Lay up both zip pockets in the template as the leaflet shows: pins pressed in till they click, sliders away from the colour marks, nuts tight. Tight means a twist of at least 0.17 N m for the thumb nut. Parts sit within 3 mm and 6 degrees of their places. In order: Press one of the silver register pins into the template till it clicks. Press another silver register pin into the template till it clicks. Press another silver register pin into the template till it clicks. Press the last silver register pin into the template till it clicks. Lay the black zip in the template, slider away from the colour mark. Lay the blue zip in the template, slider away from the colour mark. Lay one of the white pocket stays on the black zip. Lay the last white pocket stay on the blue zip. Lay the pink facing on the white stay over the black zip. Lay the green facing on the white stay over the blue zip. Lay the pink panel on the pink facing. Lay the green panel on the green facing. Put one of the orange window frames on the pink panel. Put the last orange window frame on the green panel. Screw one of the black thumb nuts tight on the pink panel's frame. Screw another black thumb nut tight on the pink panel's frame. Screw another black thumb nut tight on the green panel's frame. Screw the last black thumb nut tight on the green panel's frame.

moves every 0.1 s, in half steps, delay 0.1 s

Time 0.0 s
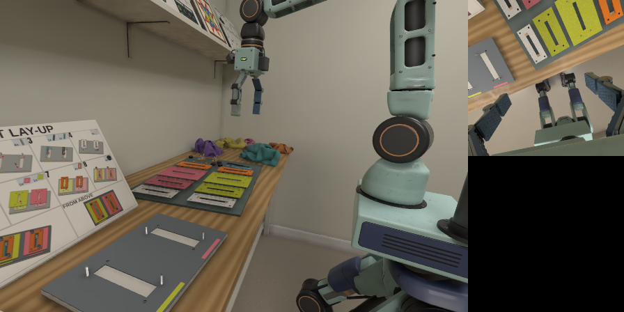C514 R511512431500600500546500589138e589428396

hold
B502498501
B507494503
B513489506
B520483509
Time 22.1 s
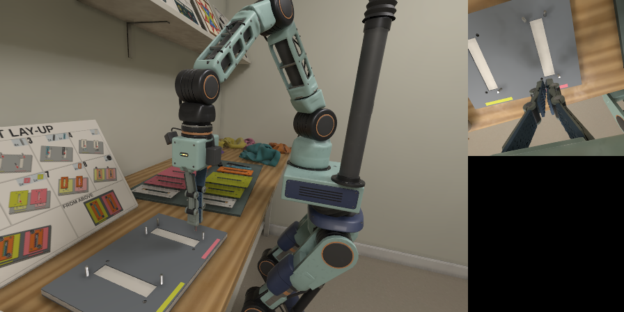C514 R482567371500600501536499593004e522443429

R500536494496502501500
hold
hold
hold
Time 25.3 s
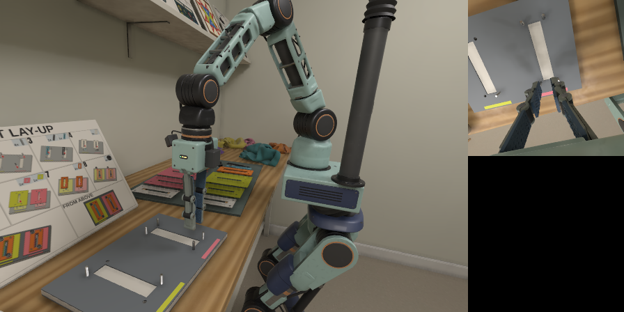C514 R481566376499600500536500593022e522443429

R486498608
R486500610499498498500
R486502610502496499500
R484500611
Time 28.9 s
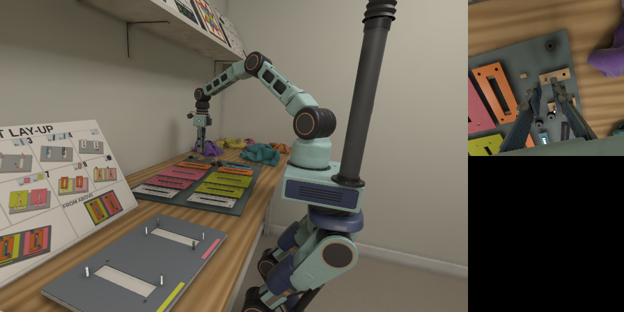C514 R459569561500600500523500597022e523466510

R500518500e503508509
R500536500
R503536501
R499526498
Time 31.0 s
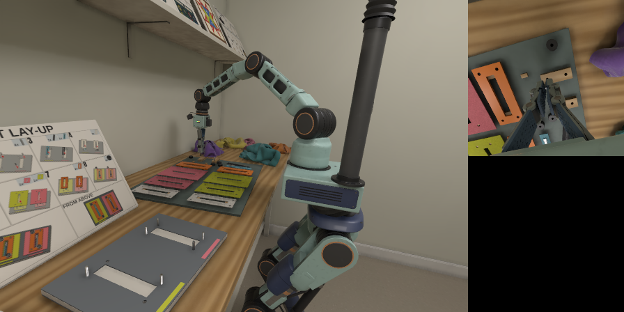C514 R459568559500600500523500597004e523466510

R491468410
R488486396499502498500
R489496392
R490500394497502499500
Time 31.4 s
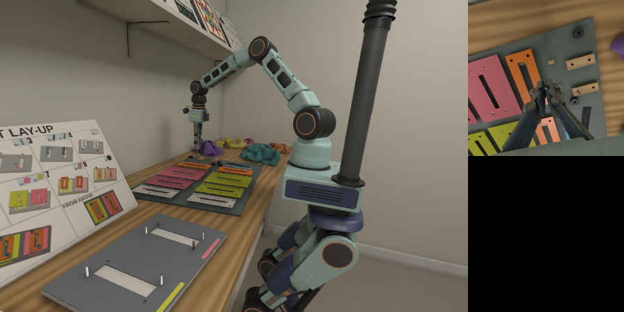C514 R457561539500600501525499597004e525455500

R489500392
R488500390
R490500389500502500500
R490500394
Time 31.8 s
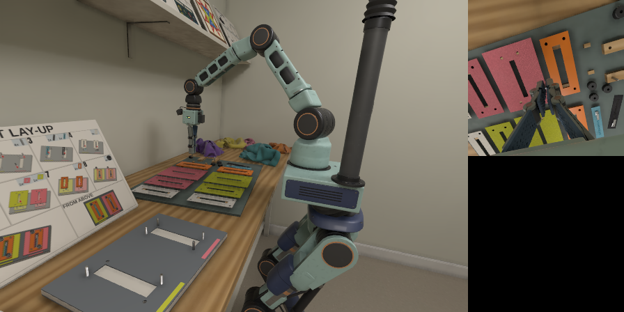C514 R455561515500600501526500597004e525447489

R489498392497502499500
R490498394497502499500
R489500392e497490465
R489500392498502501500
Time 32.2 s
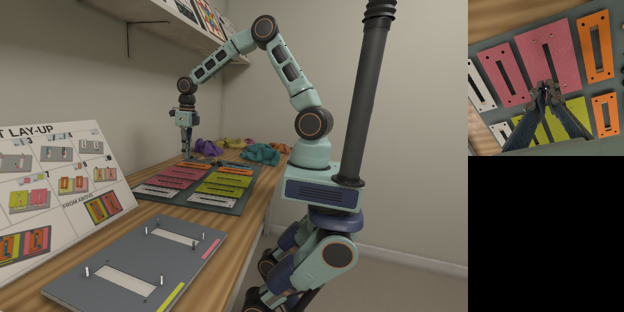C514 R453561491500600500527500596004e524443478

R491500391
R491500391500502500500
R491500391500502500500
R489500392498502501500
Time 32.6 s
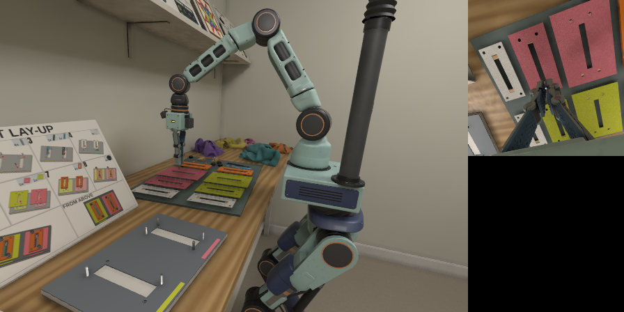C514 R451561467500600501529499596004e523441470

R489500392497502499500
R488500390497502499500
R489500392498502501500
R491500393
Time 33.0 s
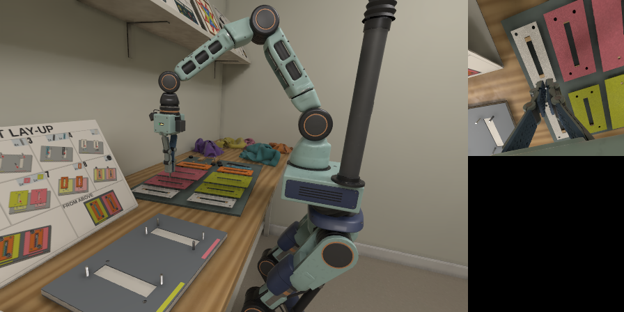C514 R448561443500600500530500595004e519442461

R491500391500502500500
R491500391
R489500392498502501500e476518461
R490500394498502501500e475520462
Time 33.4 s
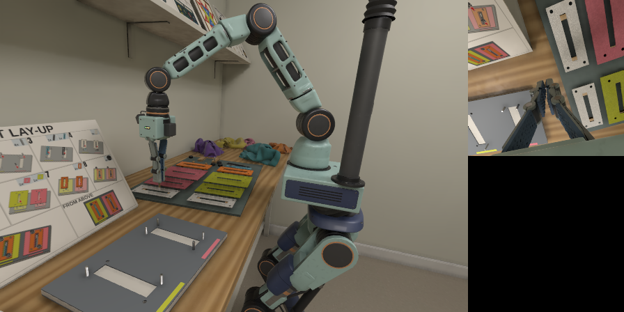C514 R446561420501600501532499595004e514445450

R491500391498502501500e476522455
R491500391498502501500e476526449
R491500391500502500500e478530446
R490502394
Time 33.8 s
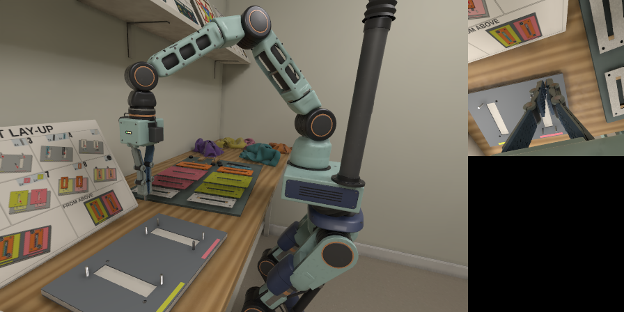C514 R444561396501600500533500594004e509450440

R491502391498502501500
R490500394
R490504394499502503500
R490522402499504503500
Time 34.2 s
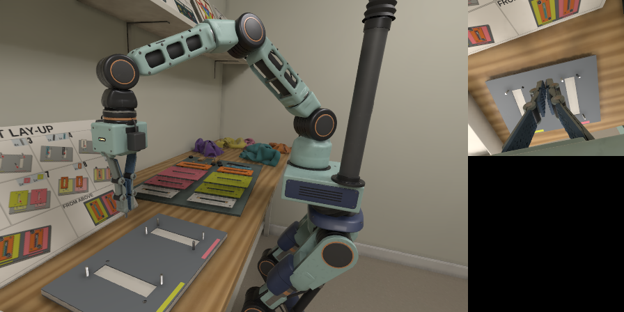C514 R442561372501600500534499594004e504459427

R492540412
R494554445498502501500
R499558477
R499536496
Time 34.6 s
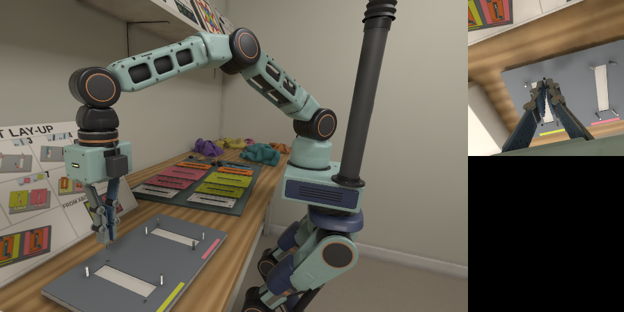C514 R440571356500600500536500593004e500472414

R500512500
hold
hold
R497504499
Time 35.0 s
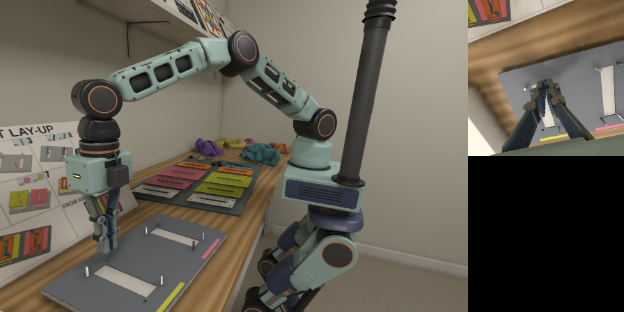C514 R440574356500600500536500593004e499473413

R497508499
R497510499
R500508500
R500506500
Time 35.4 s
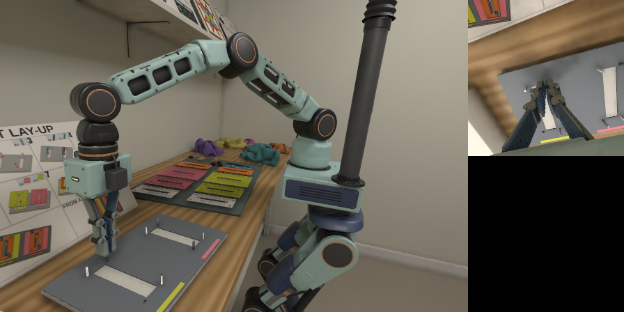C514 R440575355500600500536500593004e499474413

R500506500
hold
hold
hold
R500508500
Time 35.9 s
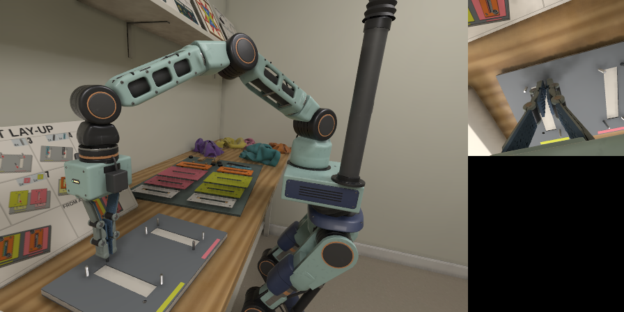C514 R440576355500600500536500593004e498475413

R500516500
R500520500
R500520500
R500520500
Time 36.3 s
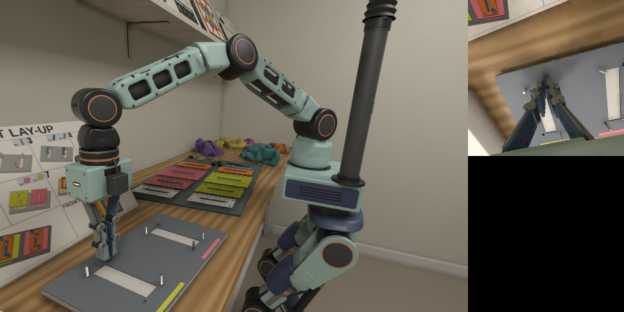C514 R440578355500600499536501593004e498475413

hold
hold
R500508500502500499516
R500504500
R500498500
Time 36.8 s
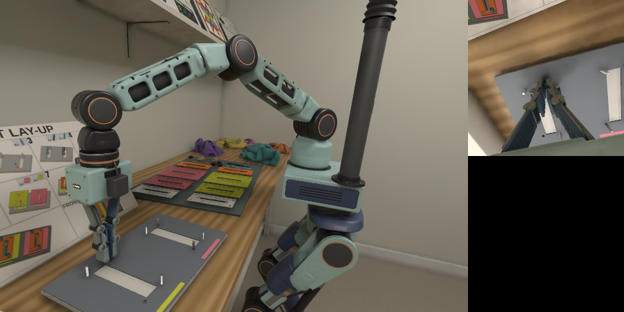C514 R440579356500600500536500593008e498476412

R500490500
R500480500
R501464504
R504444520
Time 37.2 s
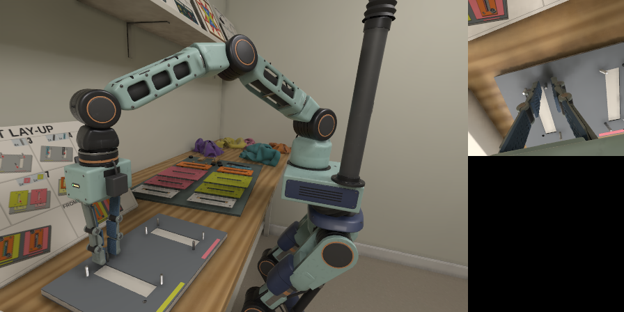C514 R440577356500600500536500593022e498475412

R507438540e513450540
R512458572500498500500
R517484595
R521496605500498500500
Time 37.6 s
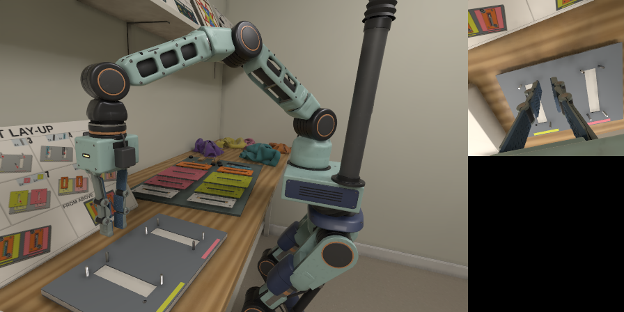C514 R442566365499600500536500593022e502464421

R521498607
R521500607501496497500
R519500607
R519500607
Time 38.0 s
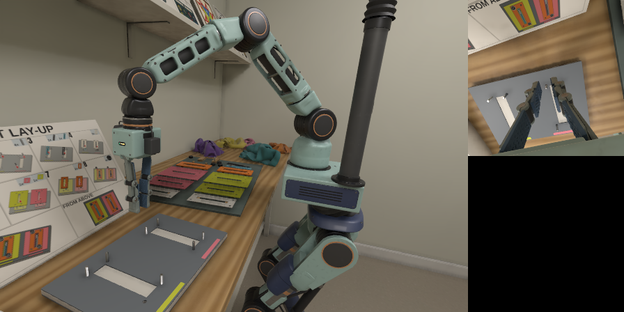C514 R446565388499600500534501594022e507453435

R521500607502498499500
R521500607
R521498605500498500500
R519500607500498500500
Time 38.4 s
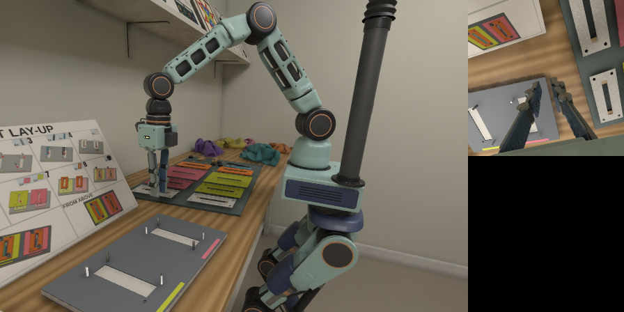C514 R451565412500600500533500594022e514445446

R519500607501498497500
R520500609501498497500
R519500607502498499500e526488546
R522500609502498499500
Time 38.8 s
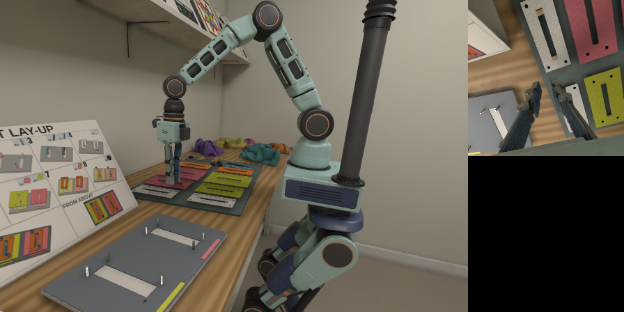C514 R455565436500600499531501595022e521441456

R522500609502498499500
R521500607502498499500
R520500609502498499500
R519500607500498500500
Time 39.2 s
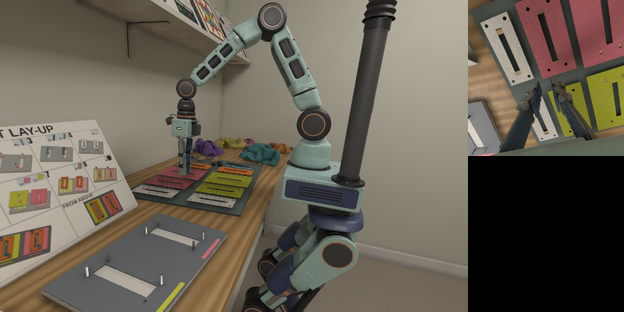C514 R460565460500600500530500595022e526438466

R522500609500498500500
R522500609502498499500
R520500609502498499500
R519502607502498499500
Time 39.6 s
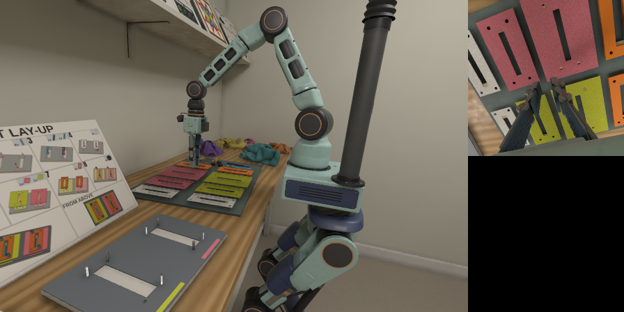C514 R465565484500600499528501596022e530438474

R522500609502498499500
R524500608
R521500607502498499500
R520500609
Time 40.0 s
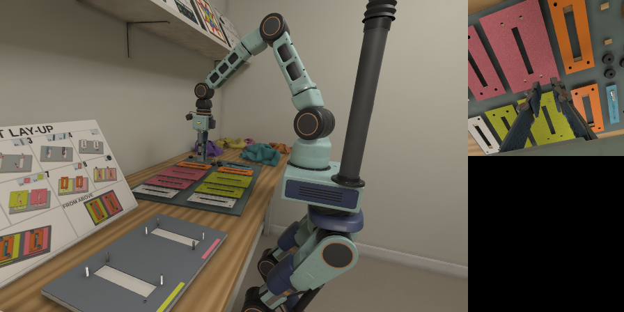C514 R470565507500600499527501596022e533440483

R521502607500498500500
R521500607e511522551
R522500609503498501500e511526551
R521500607e508528550
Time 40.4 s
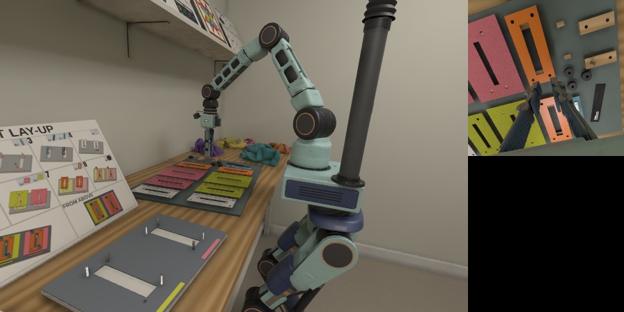C514 R474565531500600499525501597022e534445494

R521504601502498499500
R517514581
R510524554
R504516524503498501500
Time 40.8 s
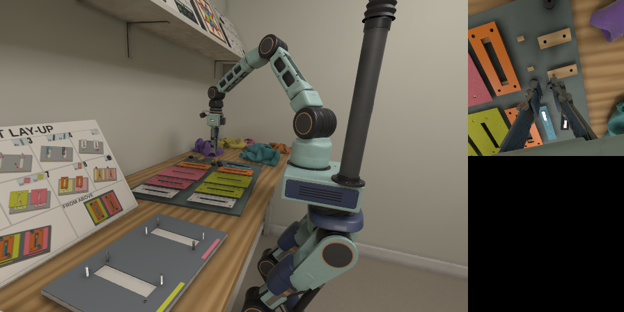C514 R478567553500600499524501597022e535452504

hold
hold
hold
R500520500
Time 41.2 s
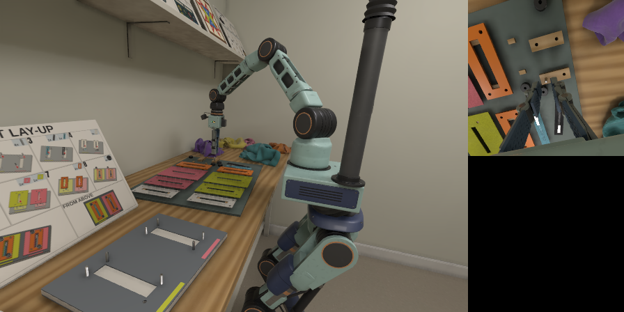C514 R479569556500600500523500597022e535454506

R500538500
R500538500
R500526500
R500516500
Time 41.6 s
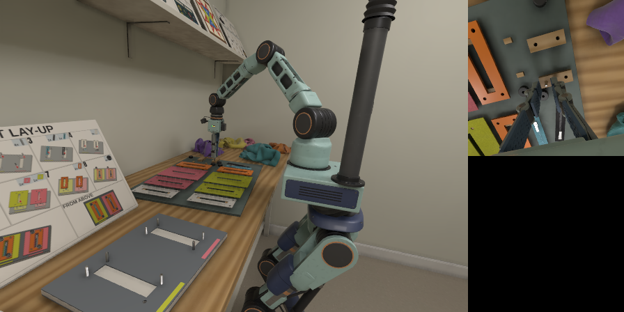C514 R479575556500600500523500597022e534456508

R500508500
hold
hold
R500500500500500500478
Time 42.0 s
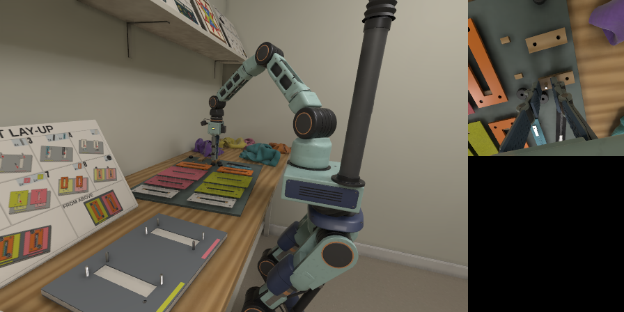C514 R479577556500600500523500597022e533457509

hold
hold
hold
hold
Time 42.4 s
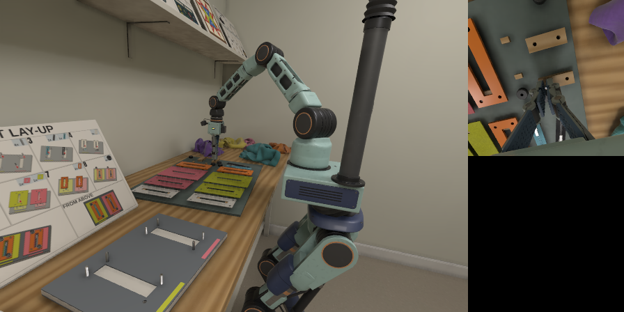C514 R479577556500600500523500597005e533457509

hold
hold
hold
R500486500
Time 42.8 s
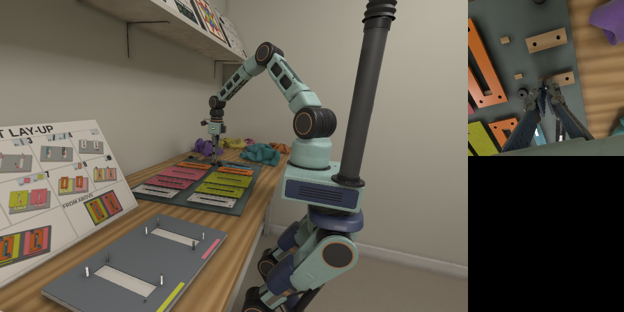C514 R479577556500600500523500597004e533457509

R499468498
R500442487
R499426473500502500500
R497440440
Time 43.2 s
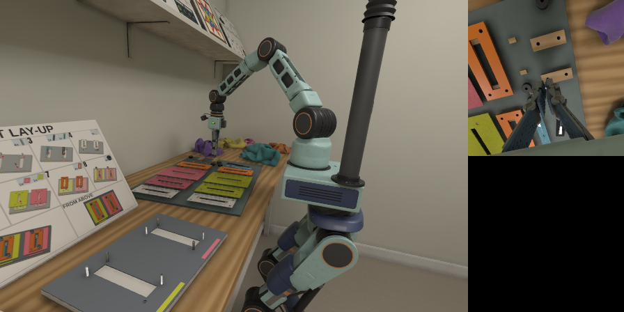C514 R479568554500600501523499597004e535453506

R494466407497502499500
R493488393
R492496389
R493500386499502498500
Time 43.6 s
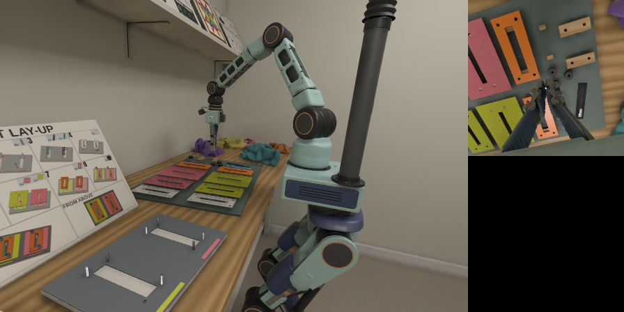C514 R478561534500600500524500597004e538444494

R494500388
R495500390498502501500
R495500390
R494498388497502499500
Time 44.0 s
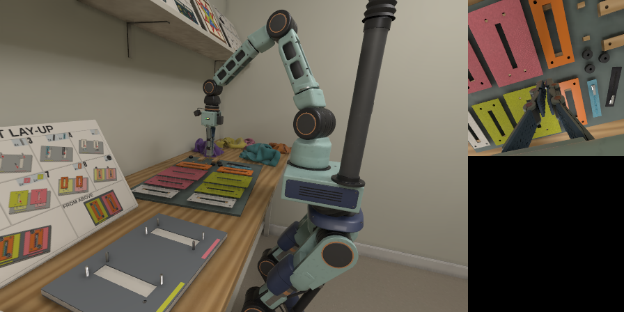C514 R477561509500600501526499597004e539437481

R493498386
R494500388
R493500391498502501500
R492500389e503494472
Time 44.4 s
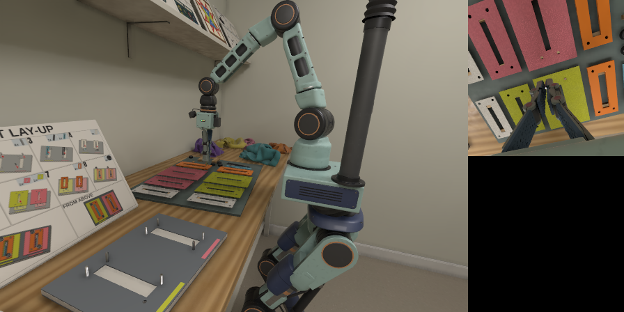C514 R475561484500600501527499596004e539434471

R494500388498502501500
R495500390
R495500386497502499500
R494500388
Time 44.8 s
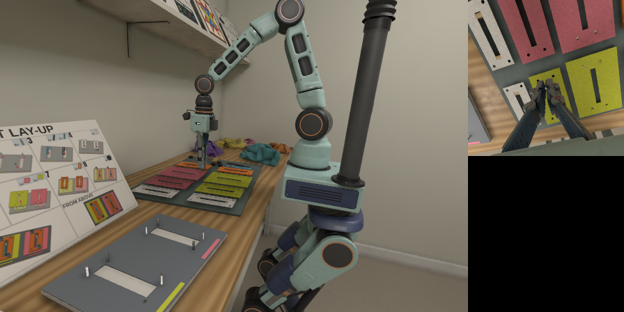C514 R474561460500600501529499596004e539433464

R494500388498502501500
R494500388498502501500
R496500387498502501500
R494500388
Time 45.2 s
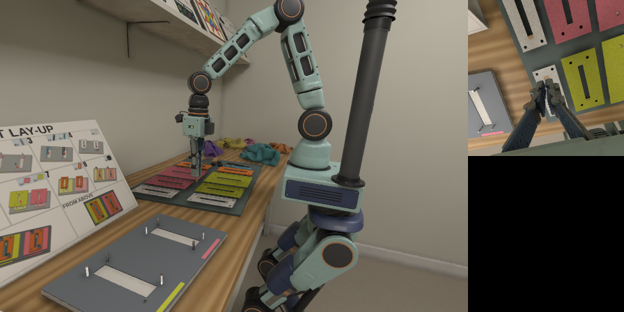C514 R473561435500600501530499595004e536433457

R494500388498502501500
R494500388
R496500387497502499500
R497500389e461520465
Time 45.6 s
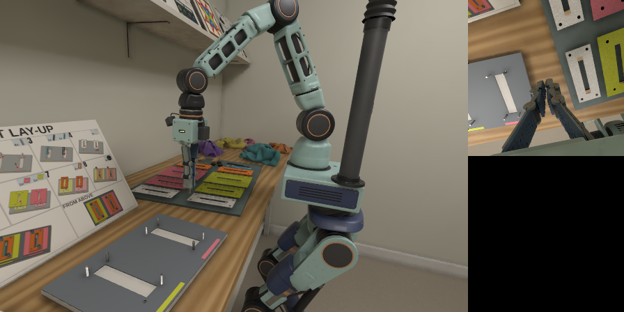C514 R472561411500600501531499595004e529436449

R494500388498502501500e461524460
R494500388e466526455
R497502391500502500500
R495500390
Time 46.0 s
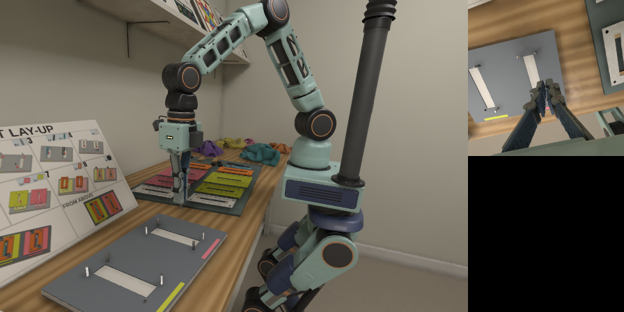C514 R470561386500600500533499595004e521441440

R494500388498502501500
R495500390
R495500392498502501500
R495502390498502501500
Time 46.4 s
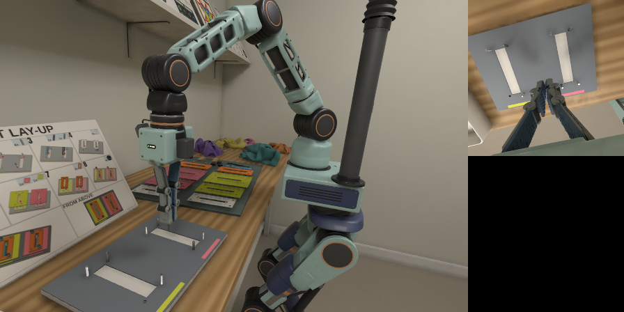C514 R469561362501600501534499594004e514449426

R495506390498502501500
R495522396499502503500
R495540411499502503500
R496556444e484554459
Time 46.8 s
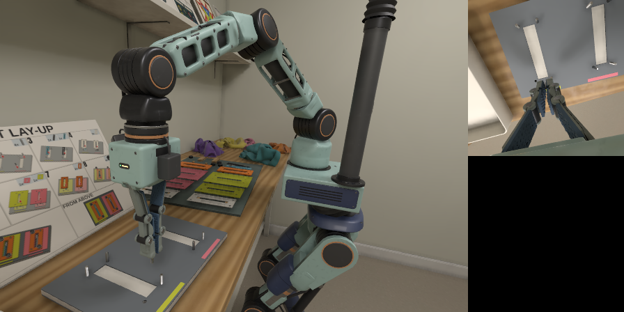C514 R468564338501600501535499594004e510462410

R499560477498502501500e484538482
R498536494
hold
R499500503
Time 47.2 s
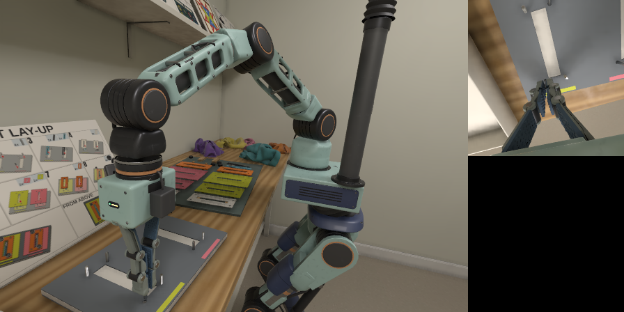C514 R468574333500600500536500593004e507471403

hold
hold
hold
R499504498
R497508499
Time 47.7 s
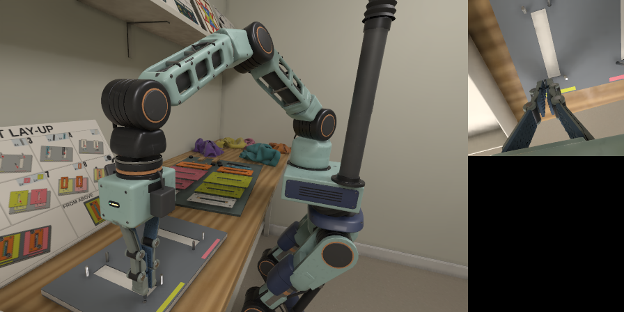C514 R468574333500600500536500593004e507471404

R497508499
R500506500
R500506500
R500506500
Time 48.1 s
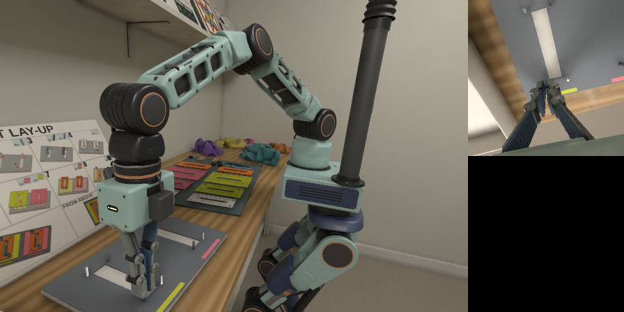C514 R467575333500600500536500593004e507472403

R500504500
hold
hold
R500508500
R500516500
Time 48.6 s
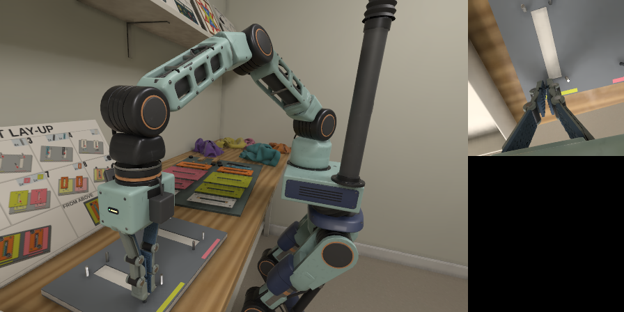C514 R467576333500600500536500593004e507472403

R500520500
R500522500
R500520500500500500500
hold
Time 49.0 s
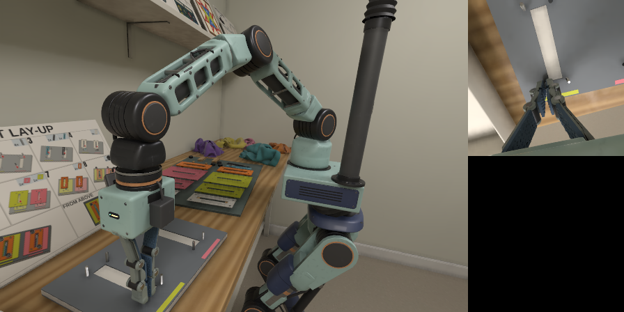C514 R467578333500600500536500593004e506473402

hold
R500508500500500500516
R500504500
R500498500
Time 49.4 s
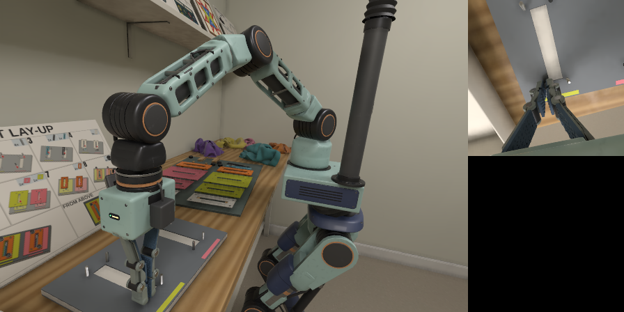C514 R467578333500600500536500593007e506473403

R500490500
R500478500
R501464502500502500500
R502448512500516500500
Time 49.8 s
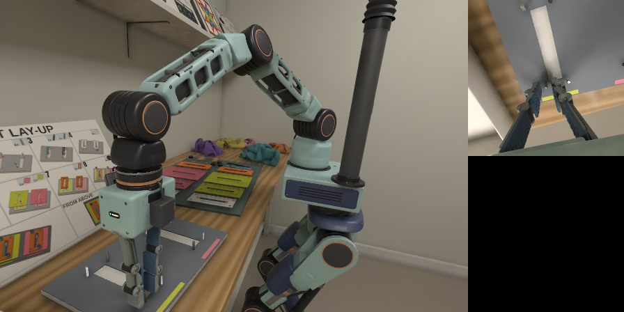C514 R467577333500600500536500593022e507472403

R504444526500530500500
R510458554500536500500
R515480577501536497500
R515492590501536497500
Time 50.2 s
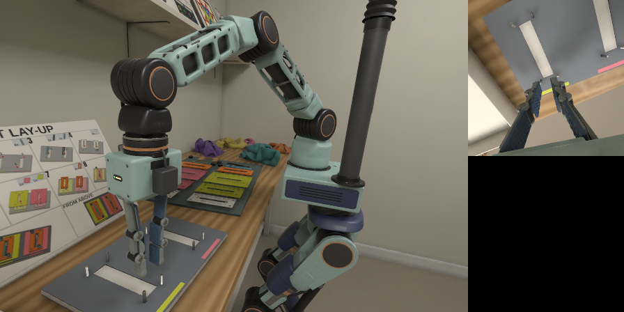C514 R469566339499600499553501585022e511462409

R515498590500536500500
R515500590502536499500
R515500590502536499500
R515500588501536497500e524462547
